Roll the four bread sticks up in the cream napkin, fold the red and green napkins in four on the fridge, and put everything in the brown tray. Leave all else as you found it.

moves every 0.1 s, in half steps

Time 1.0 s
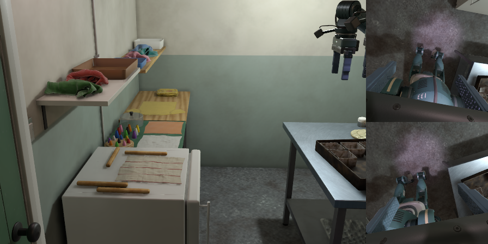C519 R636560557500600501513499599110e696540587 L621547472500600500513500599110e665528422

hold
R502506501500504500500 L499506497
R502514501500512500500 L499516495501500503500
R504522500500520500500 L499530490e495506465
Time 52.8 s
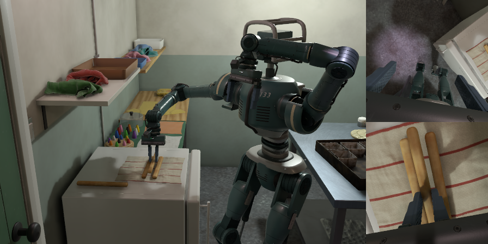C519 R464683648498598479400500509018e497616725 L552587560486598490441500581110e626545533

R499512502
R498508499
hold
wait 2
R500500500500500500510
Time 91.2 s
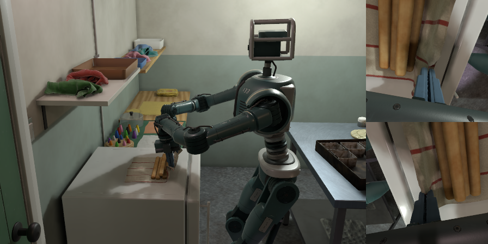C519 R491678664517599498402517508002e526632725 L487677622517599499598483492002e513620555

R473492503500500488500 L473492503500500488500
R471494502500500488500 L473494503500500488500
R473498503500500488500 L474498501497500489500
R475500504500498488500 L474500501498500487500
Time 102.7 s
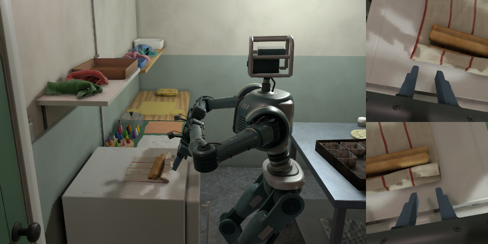C519 R494677669456590503508501600033e530638740 L490676617456590504508499600032e520630539

R452514499503500523500 L452524507500500523500
R447514499502500529500e501506498 L447524508502500529500
R458516501500500528500 L459524506503500527500
R475514499501500522500 L476520505503500523500
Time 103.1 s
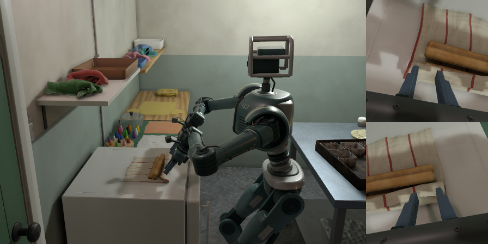C519 R484680669440580504508500600033e530640740 L480681618441580505508500600032e520634540

R491516499502500513500 L490518501501500514500
R498518499 L497518501
R503518499 L500516500
R504516500 L500514500
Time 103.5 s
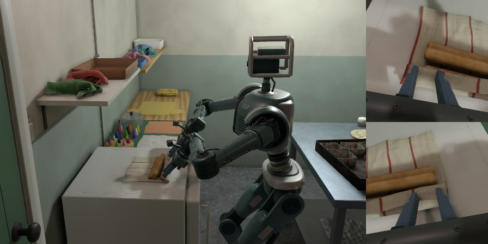C519 R483684669436577505508500600033e531642739 L479685618436576505508500600032e521637540

R505514499 L501510498
R505514499 L503510499
R505514499 L503510499
R505512499 L500510500
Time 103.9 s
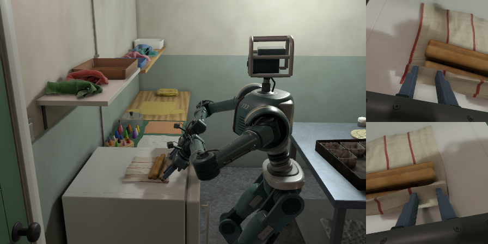C519 R484687669436577505508500600033e532644739 L479687618436576506508499600032e521638540

R505510499498500499497 L501508498
R505510499 L503508499
R504510500 L503508499
R504508500 L503506499
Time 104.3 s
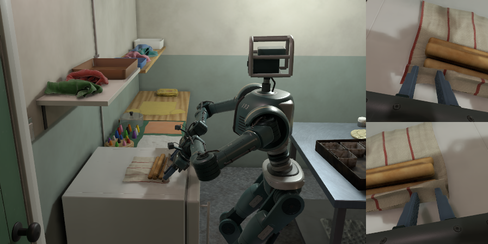C519 R486689668436577505508501600030e532645739 L480688618435576506508499600032e521639540

R503506499 L503506499
R503504499
L501504498
R500502500 Le497492501
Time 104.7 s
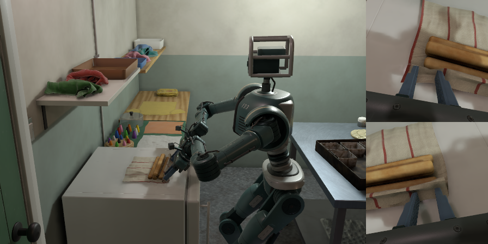C519 R486689668436577504508501600030e533646739 L480688618435576506508499600032e521639540

hold
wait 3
R500502500 L500502500
hold
R500504500 L502504501
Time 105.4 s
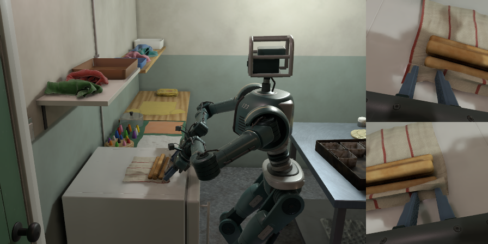C519 R486690668436577504508501600030e533646739 L480689618436576505508500600032e521638540

L503504499
hold
R503500499 L504502500
R505500499 L507502500
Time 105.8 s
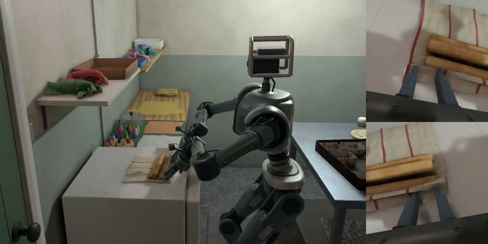C519 R487690668436577504508501600030e533646739 L481689618436576505508500600032e521639540

R507500500 L507502500
R507500500 L507500500
R509500501 L507500500
R512500500 L508500498
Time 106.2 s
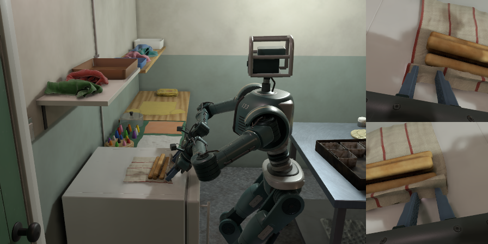C519 R488690668436577504508501600030e533646740 L483689618436576505508500600032e521639540

R512500500e498496499 L510500499
R512500500 L512500500
R510500499 L509502501
R507502500 L505502499
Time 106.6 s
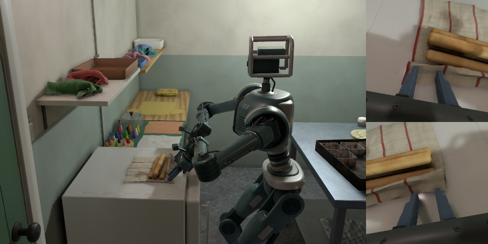C519 R491690668436577504508501600030e533646740 L485689618436576505508500600032e522639540

L503500499
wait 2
L502502501
L502504501
hold
